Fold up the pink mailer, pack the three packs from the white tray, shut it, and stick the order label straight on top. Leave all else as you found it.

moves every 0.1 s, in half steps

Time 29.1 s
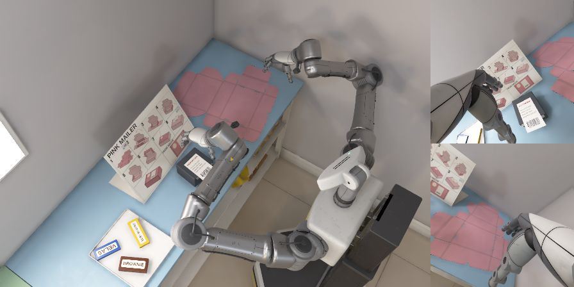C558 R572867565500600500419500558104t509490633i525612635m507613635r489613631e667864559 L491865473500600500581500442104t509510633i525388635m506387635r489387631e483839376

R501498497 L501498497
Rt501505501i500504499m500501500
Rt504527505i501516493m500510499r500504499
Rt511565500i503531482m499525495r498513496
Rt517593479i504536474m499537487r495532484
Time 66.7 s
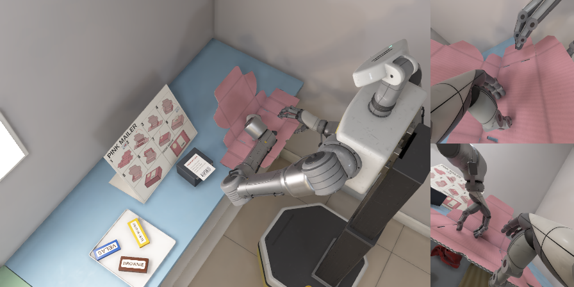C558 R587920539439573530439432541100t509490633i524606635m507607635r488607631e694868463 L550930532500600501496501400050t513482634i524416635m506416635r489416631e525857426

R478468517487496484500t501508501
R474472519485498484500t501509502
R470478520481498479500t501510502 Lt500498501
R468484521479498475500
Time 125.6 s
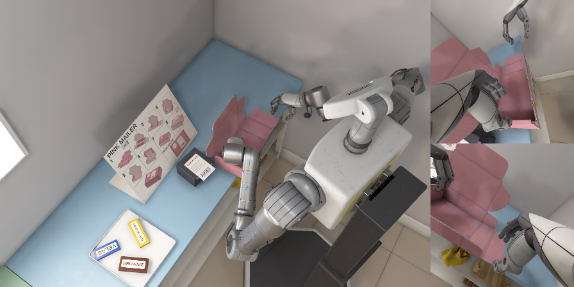C558 R578907542484599499414486550050t513518634i525584635m507583635r489584631e691832526 L529909490501600500493500400049t513482634i525417636m506417636r488416631e529877379

L519526573499470503500e499496565
L510550556501482502500e476490544
L500570533e475490524
L494570513e485494510
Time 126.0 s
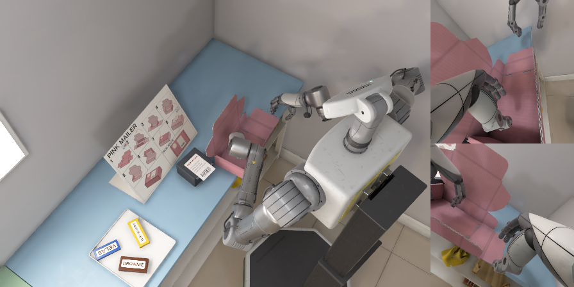C558 R578907542484599499414486550050t513518634i525584635m507583635r489584631e691832526 L530920501500600499504499400049t513482634i525417636m506417636r488416631e526876389

L496560505501502502500e484494505
L498546501e476492504
L499536498e484494501
L498530497502500499500
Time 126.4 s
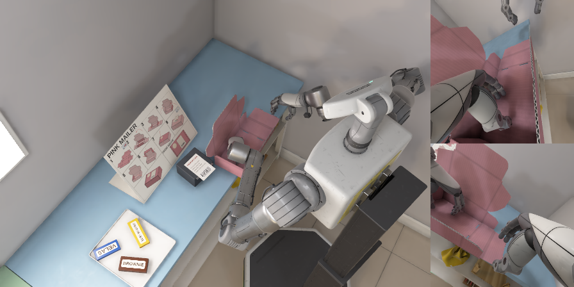C558 R578907542484599499414486550050t513518634i525584635m507583635r489584631e691832526 L530929502500600499503499400049t513482634i525417636m506417636r488416631e523875390

L499526496
L499518496
Li499498500
L503518493500502500500m501498500
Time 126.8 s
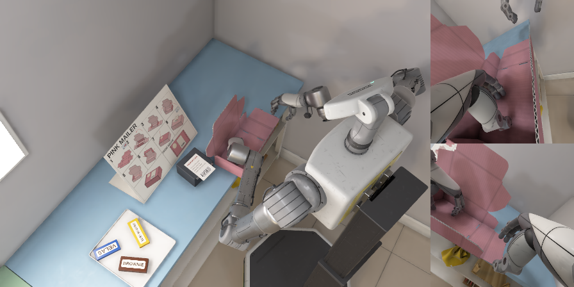C558 R578907541484599499414486549050t513518634i525584635m507583635r489584631e691832526 L530930502500600500502500400048t513482634i525418635m506418635r488416631e523875390

L506518491500504500500
L510518489500506500500i500498500
L511518488499506498500
L511518488499504498500
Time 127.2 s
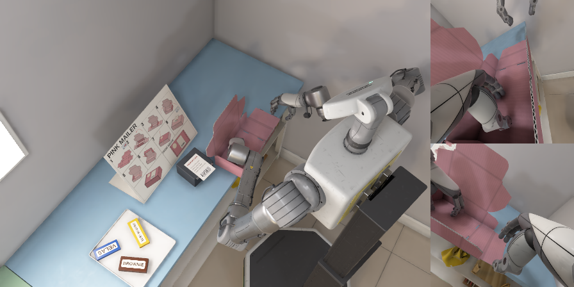C558 R578907541484599499414486549050t513518634i525584635m507583635r489584631e691832526 L531930501500600500498500400049t513481634i524416635m507416635r488416631e522874389

Li501499501
hold
Lt500502501i501500501
Lm499500501
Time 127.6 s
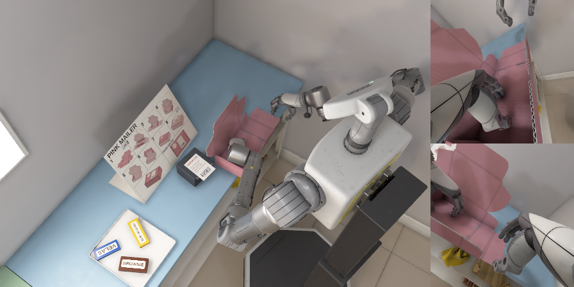C558 R578907541484599499414486549050t513518634i525584635m507583635r489584631e691832526 L531930501500600501498501400049t513481634i524416636m507416635r488416631e522874389

L508518490498502501500
L511518488498504501500t499503501m500501500
L512520485499506498500i502501500m500501500
L510520486499506498500
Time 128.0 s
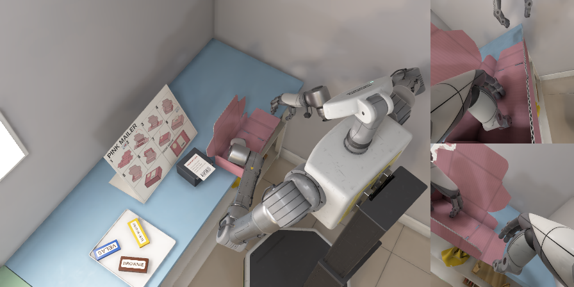C558 R578907542484599499414486550050t513518634i525584635m507583635r489584631e691832526 L532930500500600501494501400048t514480634i525415636m506416636r488416631e521874389

L505520490499502498500t499505501
L502520492499496498500t499506500
hold
Lt499506500i499501500
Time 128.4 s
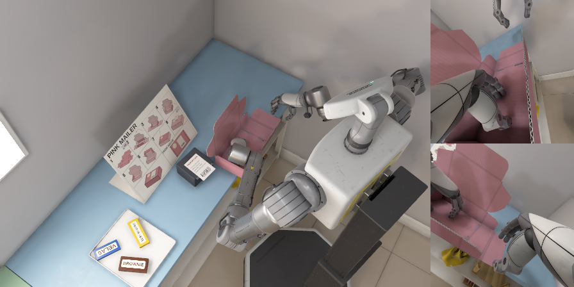C558 R578907542484599499414486550050t513518634i525584635m507583635r489584631e691832526 L533930501500600500495500400048t513481634i526416635m506417635r488416631e521874389

Lm500499500
hold
hold
Re505526478 Lt499506501i498501500
Re510552453
